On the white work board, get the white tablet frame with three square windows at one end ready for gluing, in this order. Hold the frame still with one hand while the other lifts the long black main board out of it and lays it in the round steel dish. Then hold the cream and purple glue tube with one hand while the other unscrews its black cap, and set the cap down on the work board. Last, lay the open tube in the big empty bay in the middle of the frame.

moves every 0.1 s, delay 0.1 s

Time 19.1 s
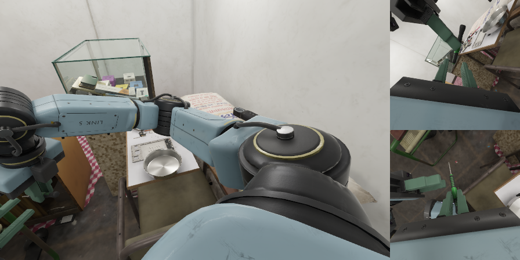C535 R414584308475597504518501598011e484555348 L405586307519500598530595494030e439606196

L504499518e503495516
L502499510e503497510
R500500500 L501500503
hold
L500500500500500500470
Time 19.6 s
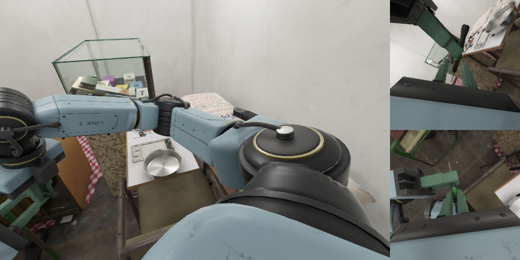C535 R414584308475597504518501598011e484555348 L407586313518500598530595495030e440605201

hold
hold
hold
hold
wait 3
R500500500500500500510
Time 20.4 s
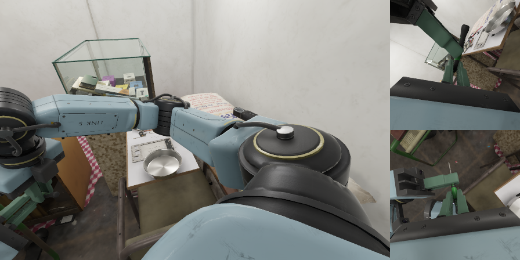C535 R414584308475597504518501598011e484555348 L407586313518500598530595495009e439605201

R500500500500500500509
hold
hold
L501500500499500497500
L502501499498500493500
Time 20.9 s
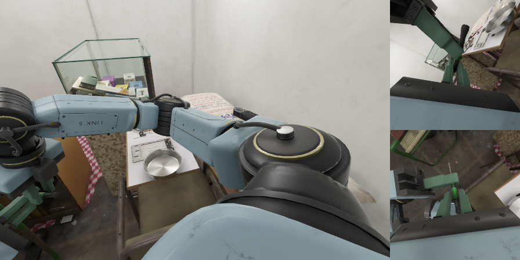C535 R414584308475597504518501598020e484555348 L407586313518500598533594494009e439605200

L503502499498500488500
L503502499498500484500
L504501500497500483500
L504501500496500482500
L504502499496500481500
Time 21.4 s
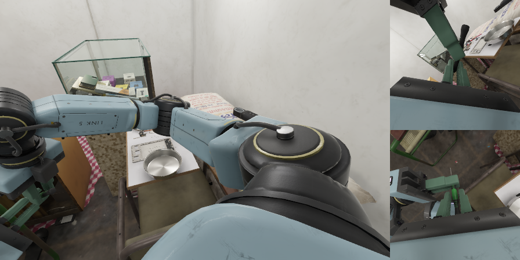C535 R414584308475597504518501598020e484555348 L409586313518500598557581489009e441606200

L504502499497500481500
L504502499497500482500
L504502499497500482500
L504502499497500482500
L504501499497500481500e508503502
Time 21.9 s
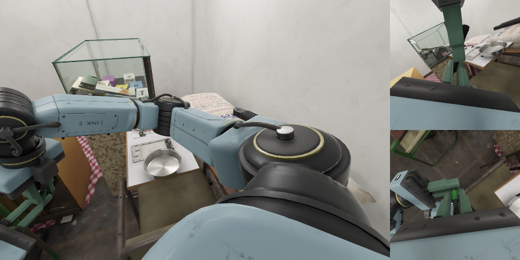C535 R414584308475597504518501598020e484555348 L411588312518499598582556485009e444607200

L504501499496500482500e509503503
L504502500496500483500e507502502
L503502500497500485500
L503502499498500488500
L502501499499500493500
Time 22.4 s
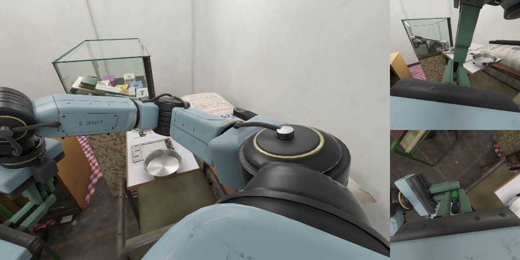C535 R414584308475597504518501598020e484555348 L413588312518500598594528483009e448608201

hold
hold
R500500500500500500480 L500499500500500500500
hold
hold
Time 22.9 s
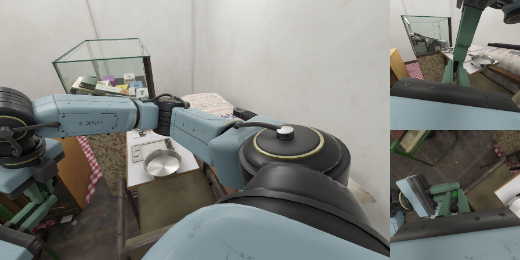C535 R414584308475597504518501598013e484555348 L413588312518500598595526482009e448608201

L500500500
hold
hold
L500500500500500500521
hold
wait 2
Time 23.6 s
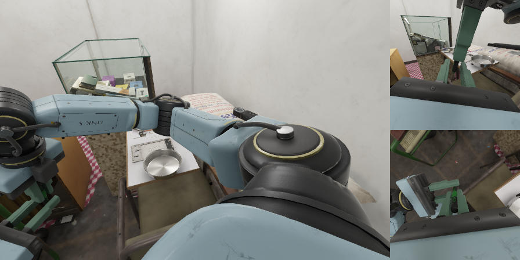C535 R414584309475597504518501598012e484555348 L413588312518500598595526482030e448608201

L499500494
L497500484
R503498506500501500500 L495500474
R508495518 L495500469
R513494527499504500500 L495500471
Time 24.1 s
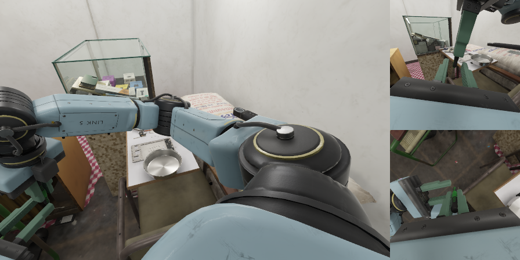C535 R415583311475597504519501598012e487554350 L412588304518500598595526483030e448611193

R515496529498510499500 L496500476
R513498526498515498500 L497501484
R511499521498518498500 L499500493
R510500519498519498500e511495506
R510501518498518498500e512490507
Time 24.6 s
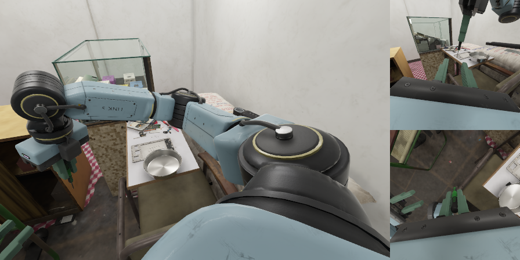C535 R422582324478597506542503591012e496553355 L410588295518500598595526483030e448612188

R509501517497518498500e511492506
R509500517497519498500
R509501517497518498500
R509501518498518498500
R510501518498518498500
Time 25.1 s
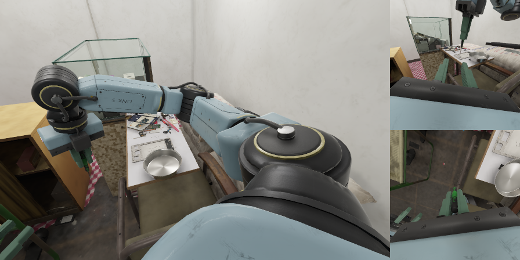C535 R427582335485599508573506568012e501551357 L410588295518500598595526483030e448612188

R510500517497518498500
R509500517497519498500e510495504
R509501517498519498500e511489505
R509501517498518498500
R509500517497518498500
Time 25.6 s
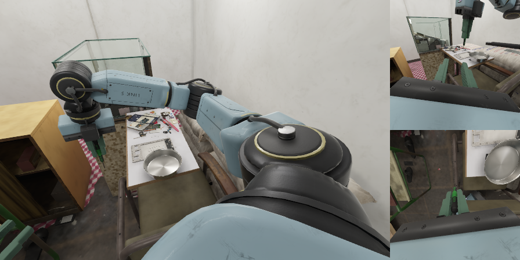C535 R432583343491599508591505541012e507548360 L410588295518500598595526483030e448612188

R509501517497518498500
R509501516497518498500
R510500516498518498500
R509500517498518498500
R509501517498518499500
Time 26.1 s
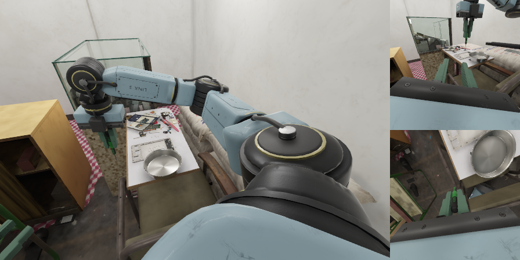C535 R437583352496600505600503508012e511547360 L410588295518500598595526483030e448612188

R509501518498518499500
R507501513498514499500
R504500506499507499500
R501500501
hold
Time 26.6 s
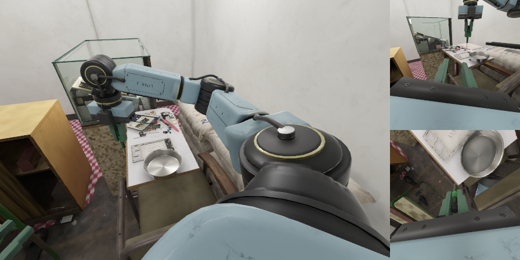C535 R441583359499600502599501484012e514547361 L410588295518500598595526483030e448612188

hold
R504501508499508500500
R508502516498516499500
R510503519498518499500
R510503519499518500500
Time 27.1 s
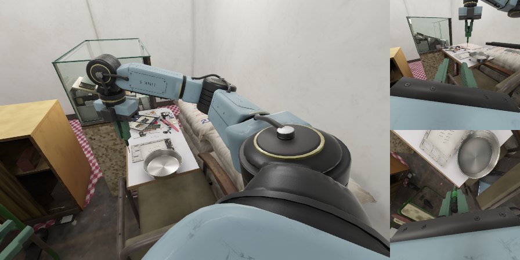C535 R444584364500600500594500466012e516547361 L410588295518500598595526483030e448612188

R510503520500519500500
R510503521500519500500
R510504521500518500500
R510504520500518500500
R510505520500518500500
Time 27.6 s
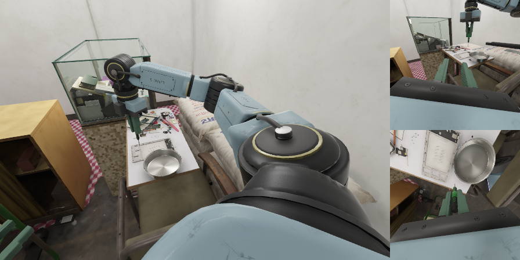C535 R449586375500600500576500435012e521547362 L410588295518500598595526483030e448612188

R510505521500518500500
R510504521500519500500
R510504521500519499500
R510504521501518499500
R510504521501518500500
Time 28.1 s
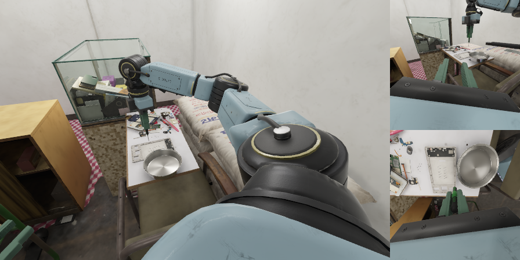C535 R455588387501600500549500413012e524547362 L410588295518500598595526483030e448612188

R511504521500519500500
R510505520500518500500
R509505520500518500500
R510504521500519500500
R510504521500519500500
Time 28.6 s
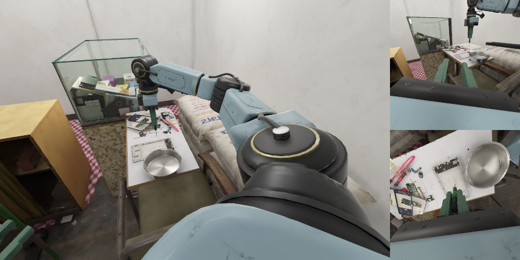C535 R461591398500600499515499401012e525547362 L410588295518500598595526483030e448612188

R510504521501518500500
R510504521501518500500
R510504521500518500500
R510505521500518500500
R510507520500518500500
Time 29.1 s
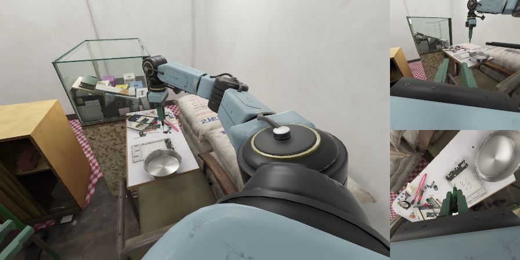C535 R466593410500600499480499402012e523547362 L410588295518500598595526483030e448612188

R508517517500516500500
R506527514501512500500
R504530508501507500500
R501525502
R500515499
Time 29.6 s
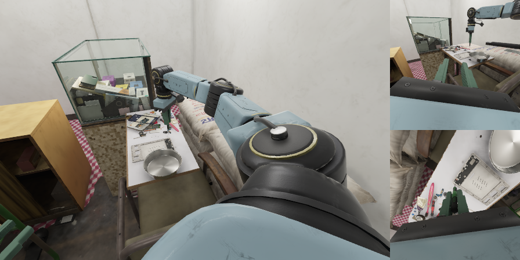C535 R469606416500600500462500407012e520551361 L410588295518500598595526483030e448612188

hold
hold
hold
R500500501
R500504501
R499508501
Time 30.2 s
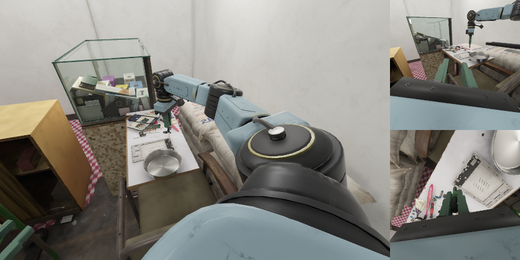C535 R469608416500600500463500407012e520551361 L410588295518500598595526483030e448612188

R499507500
R500504500
L500500500
R501502500
hold
hold
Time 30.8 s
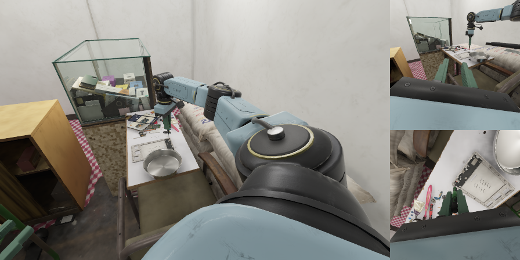C535 R469610416500600500463500407012e520552361 L410588295518500598595526483030e448612188

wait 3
R501501500
R501499500
hold
hold
R500501500
hold
hold
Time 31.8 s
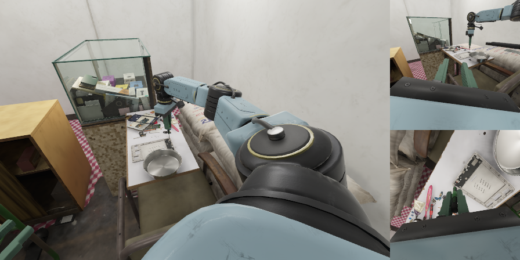C535 R469610416500600500463500407012e520552361 L410588295518500598595526483030e448612188

hold
hold
R500498499
hold
R500500500
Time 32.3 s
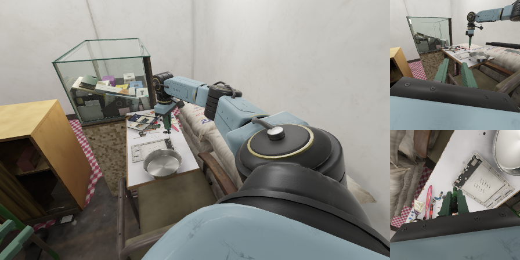C535 R469609416500600500462500407012e520552361 L410588295518500598595526483030e448612188

R499502500
R499503500
hold
hold
hold
R501499500
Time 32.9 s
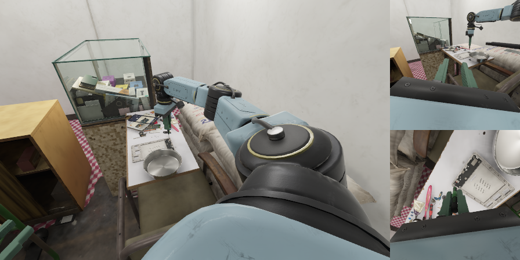C535 R469610416500600500463500407012e520552361 L410588295518500598595526483030e448612188

R501498500
R501499500
R500501500
R500503500
hold
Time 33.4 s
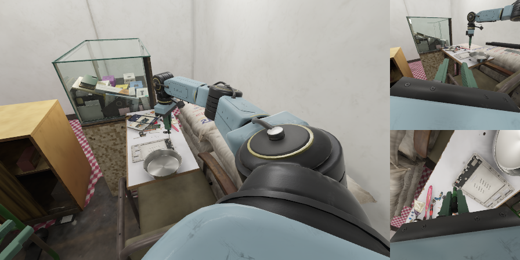C535 R469610416500600500463500407012e520552361 L410588295518500598595526483030e448612188

hold
R499501500
R499499500
hold
hold
R500501500
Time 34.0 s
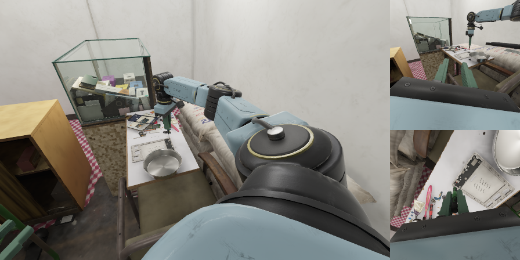C535 R469609416500600500463500407012e520552361 L410588295518500598595526483030e448612188

R500502500
R500502500
hold
hold
R500502500500489500500
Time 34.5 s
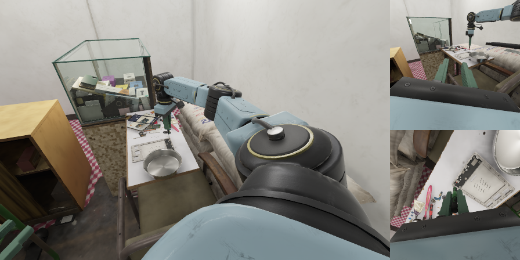C535 R469610416500600500463500407012e520552361 L410588295518500598595526483030e448612188

R500502500500470500500
R500502500500457500500
R500502500500454500500
R500502500500453500500
R500502500500452500500
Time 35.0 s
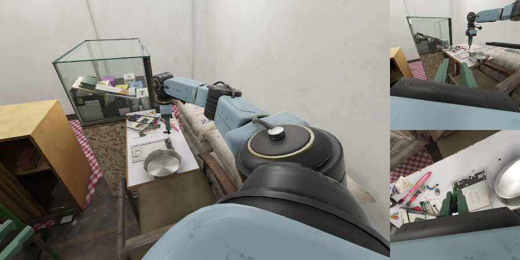C534 R469610416500600500534500406012e520552361 L410588295518500598595526483030e448612188

R500501500500453500500
R500501501501453500500
R500502501501452500500
R500502501500453500500
R500501501500453500500
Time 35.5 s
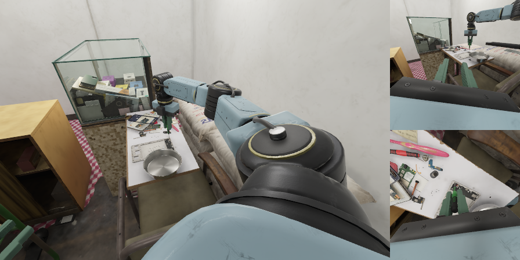C534 R469610416500600500595500467012e519551361 L410588295518500598595526483030e448612188

R500501500501453500500
R500502500501453501500
R500501501500453501500
R500501501500453500500
R499501500501453500500
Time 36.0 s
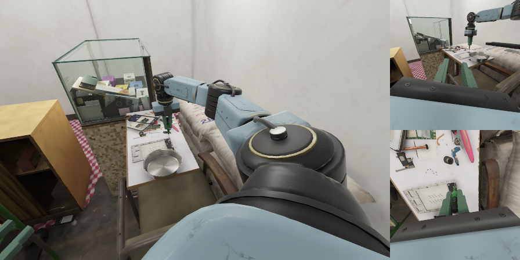C535 R469610416500600500585500553012e520551361 L410588295518500598595526483030e448612188

R500501500501453500500
R500502500500454500500
R499502500500454500500
R499502500500453500500
R499502500500453500500
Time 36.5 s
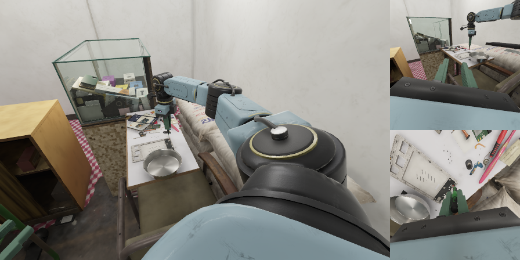C534 R469610416500600501513499599012e520550361 L410588295518500598595526483030e448612188

R500502500500453501500
R500502500500452501500
R499503500500453500500
R499503499500453500500
R499503499500453500500
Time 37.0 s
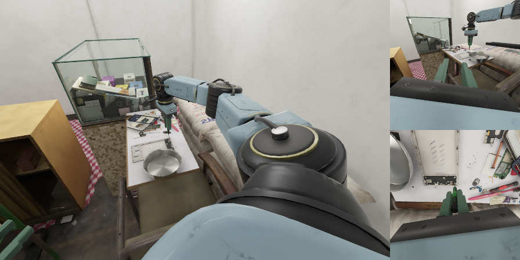C534 R469610416500600501431499572012e521550362 L410588295518499598595526483030e448612188

R500503499500453500500
R499502499499453500500
R500503500499453500500
R500503500500453500500
R500503499500453500500
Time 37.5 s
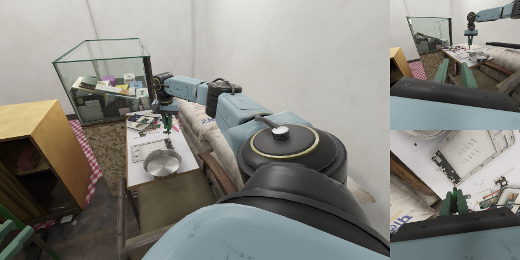C534 R469610416499600500400499491012e521549362 L410588295518499598595526483030e448612188

R500503500500454500500
R500503500500461499500
R500503500500479499500
hold
R500503500499499500500
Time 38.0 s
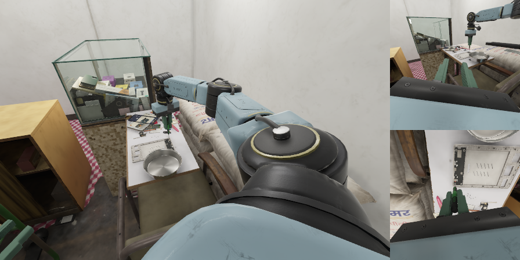C534 R469610416500600500419500441012e520549362 L410588295518500598595526483030e448612188

hold
hold
R500496500
R500493499
R500494499
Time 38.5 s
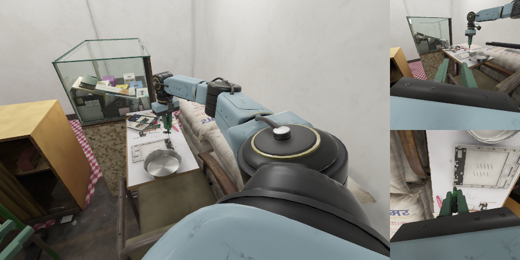C535 R469608416500600499419500441012e520549361 L410588295518500598595526483030e448612188

R500497500500504500500
R500499501500523500500
R500500500500543500500
R500500500500552500500
R500500500500554500500
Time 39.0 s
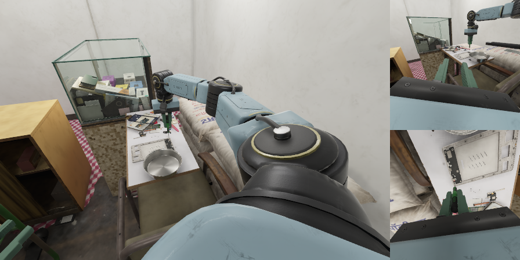C535 R469607416500600500400500491012e521549362 L410588295518500598595526483030e448612188

R500500500499554500500
R500500500499554500500
R500500500500554500500
R500500500500554500500
R500500500500554500500
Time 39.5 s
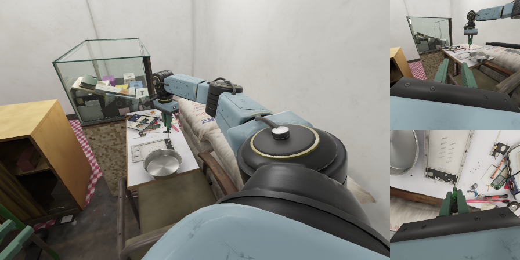C535 R469608416499600500440499580012e521549361 L410588295518500598595526483030e448612188

R500500500499554500500
R500500500499554500500
R500500500500554499500
R500500500500554499500
R500500500500554500500
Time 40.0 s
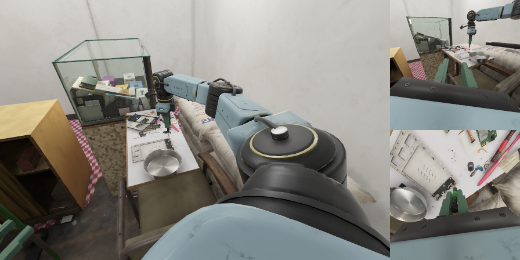C535 R469607416500600500537500593012e520550361 L410588295518500598595526483030e448612188

R500500500500554500500
R500500500500554500500
R500500500500554500500
R500500500499554500500
R500500500499554500500
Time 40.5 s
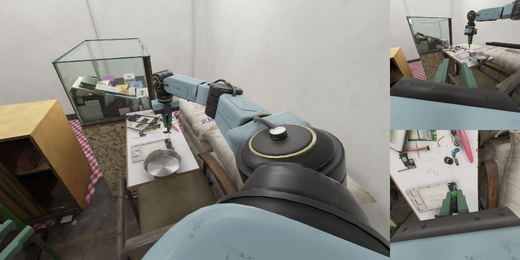C535 R469608416500600500599500517012e520551361 L410588295518500598595526483030e448612188

R500500499500554499500
R500500499500554499500
R500500500500555500500
R500500501500555500500
R500500500499554500500
